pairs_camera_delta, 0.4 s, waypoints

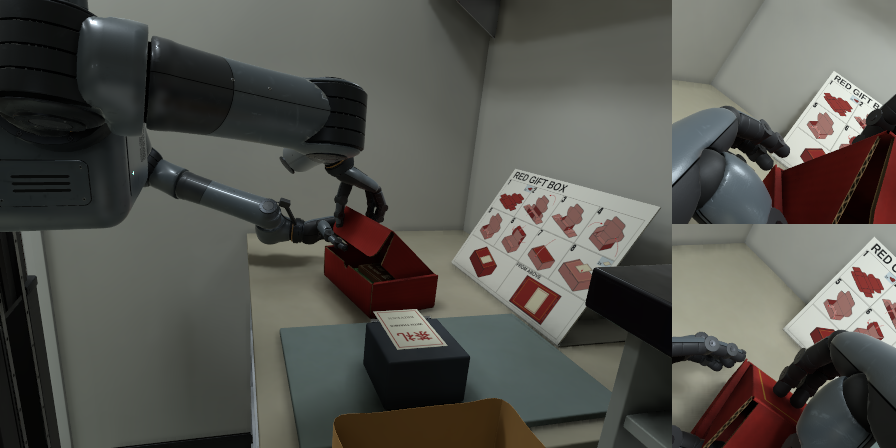R 51 -11 1006, -4 96 29, 91 -9 41, 61, tips 16 1 124, 26 77 125, 6 79 125, -15 75 121. L 47 37 1073, 77 40 -49, -63 34 -70, 82, tips 16 2 124, 28 -97 125, 6 -96 125, -17 -97 121. Base. Camera 1275, 5 -96 -27

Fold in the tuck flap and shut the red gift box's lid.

R: position x=+4 y=+1 z=+3 rotation rx=-0.4 ry=+0.1 rz=+0.5 grip=-15 thumb thumb_x=+0 thumb_y=+9 thumb_z=+0 index index_x=+0 index_y=-1 index_z=+0 middle middle_x=+0 middle_y=+0 middle_z=+0 ring ring_x=+0 ring_y=+0 ring_z=+0 | L: position x=-30 y=-9 z=+3 rotation rx=+0.0 ry=+0.1 rz=-0.3 grip=+2 thumb thumb_x=-6 thumb_y=+2 thumb_z=-1 index index_x=+0 index_y=+1 index_z=+0 middle middle_x=+0 middle_y=+0 middle_z=+0 ring ring_x=+0 ring_y=-1 ring_z=+0 | base forward=+0 left=+0 turn_left=+0.0
